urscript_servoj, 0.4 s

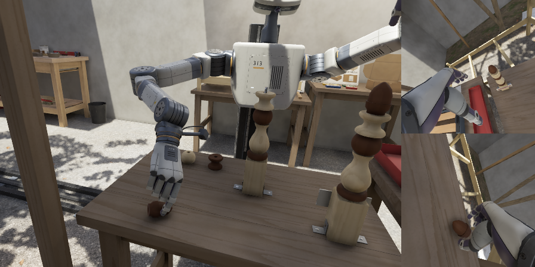R joints 75 50 -83 82 54 -51 11, 691 -323 764, 14 -31 -94, 91 42 -1, 38, tips 14 10 124, 15 83 125, 7 44 74, -10 40 66, -22 40 60. L joints 122 35 -78 78 84 -98 42, 588 195 1196, 0 0 -100, -100 0 0, 96, tips 15 12 123, 21 -106 124, 4 -106 125, -13 -107 122, -28 -104 102. Torso joints 548. Base. Camera 1185 -204 1131, -93 -6 -35, -8 100 4
servoj([1.3029, 0.8713, -1.4469, 1.4359, 0.9495, -0.8854, 0.1969]) # right
rq_move(153) # right
set_thumb([0.014, 0.010, 0.124]) # right
set_index([0.015, 0.083, 0.125]) # right
set_middle([0.007, 0.044, 0.074]) # right
set_ring([-0.010, 0.040, 0.066]) # right
set_little([-0.022, 0.040, 0.060]) # right
servoj([2.1324, 0.6190, -1.3574, 1.3648, 1.4695, -1.7171, 0.7315]) # left
rq_move(0) # left
set_thumb([0.015, 0.012, 0.123]) # left
set_index([0.021, -0.106, 0.124]) # left
set_middle([0.004, -0.106, 0.125]) # left
set_ring([-0.013, -0.107, 0.122]) # left
set_little([-0.028, -0.104, 0.102]) # left
set_torso([0.548])
set_base([0.000, 0.000, 0.0000])

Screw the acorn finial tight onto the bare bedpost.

servoj([1.2642, 0.8654, -1.4498, 1.4243, 0.9090, -0.8447, 0.2210]) # right
rq_move(214) # right
set_thumb([0.014, 0.027, 0.124]) # right
set_index([0.015, 0.069, 0.125]) # right
